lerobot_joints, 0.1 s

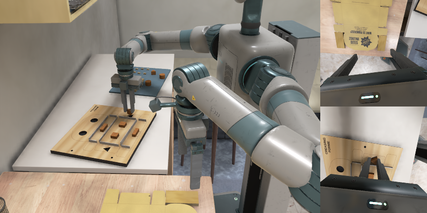R joints 72 50 -74 126 82 -98 8, 485 -239 53, 0 0 -100, -91 42 0, 23. L joints 107 78 -84 141 110 -101 66, 355 365 207, 0 0 -100, 0 -100 0, 128. Torso joints 699. Base. Camera 516 980 761, -12 -86 -50, -99 16 -3
{"right_j1.pos": 71.7, "right_j2.pos": 50.4, "right_j3.pos": -73.7, "right_j4.pos": 125.9, "right_j5.pos": 81.7, "right_j6.pos": -98.4, "right_j7.pos": 8.0, "right_grip.pos": 18, "left_j1.pos": 106.9, "left_j2.pos": 77.7, "left_j3.pos": -84.3, "left_j4.pos": 141.1, "left_j5.pos": 109.7, "left_j6.pos": -100.6, "left_j7.pos": 65.5, "left_grip.pos": 100, "t1.pos": 698.7, "forward.pos": 0.0, "left.pos": 0.0, "turn_left.pos": 0.0}

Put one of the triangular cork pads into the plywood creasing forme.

{"right_j1.pos": 71.2, "right_j2.pos": 50.3, "right_j3.pos": -73.9, "right_j4.pos": 125.8, "right_j5.pos": 81.1, "right_j6.pos": -98.0, "right_j7.pos": 7.9, "right_grip.pos": 0, "left_j1.pos": 106.9, "left_j2.pos": 77.7, "left_j3.pos": -84.3, "left_j4.pos": 141.1, "left_j5.pos": 109.7, "left_j6.pos": -100.6, "left_j7.pos": 65.5, "left_grip.pos": 100, "t1.pos": 698.7, "forward.pos": -0.1, "left.pos": 0.0, "turn_left.pos": 0.0}
